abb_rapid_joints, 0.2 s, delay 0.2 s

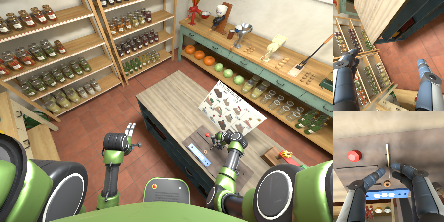R joints 30 -6 91 39 -75 100, 423 -341 68, 0 0 -100, -73 -68 0, 14, tips 0 -16 146, 12 15 146, -12 15 146. L joints 0 -29 140 0 -107 0, 370 221 271, 69 0 -72, -72 0 -69, 126, tips 0 75 145, 12 -74 147, -12 -74 147. Torso joints 815. Base. Camera 101 3 988, 54 3 -84, 6 -100 0
T_ROB_R: MoveAbsJ [30.0,-6.1,90.9,39.4,-75.0,100.0], vmax, fine, tool0;
T_ROB_R: g_MoveTo 13.7;
T_ROB_R: Set_thumb [0.0,-16.0,145.7];
T_ROB_R: Set_index [11.5,14.9,146.4];
T_ROB_R: Set_middle [-11.5,14.7,146.4];
T_ROB_L: MoveAbsJ [0.0,-28.8,140.3,-0.1,-107.4,0.0], vmax, fine, tool0;
T_ROB_L: g_MoveTo 126.1;
T_ROB_L: Set_thumb [0.0,75.2,145.4];
T_ROB_L: Set_index [11.5,-74.0,146.6];
T_ROB_L: Set_middle [-11.5,-74.0,146.6];
Set_torso [815.2];
Set_base [0.0,0.0,0.0];

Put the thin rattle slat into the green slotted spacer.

T_ROB_R: MoveAbsJ [30.0,-5.2,84.9,40.4,-71.0,96.6], vmax, fine, tool0;
T_ROB_R: g_MoveTo 14.1;
T_ROB_R: Set_thumb [0.0,-16.7,145.6];
T_ROB_R: Set_index [11.5,15.3,146.6];
T_ROB_R: Set_middle [-11.5,14.9,146.5];
T_ROB_L: Set_index [11.5,-74.1,146.5];
T_ROB_L: Set_middle [-11.5,-74.1,146.5];
Set_base [-0.1,-0.2,0.0];
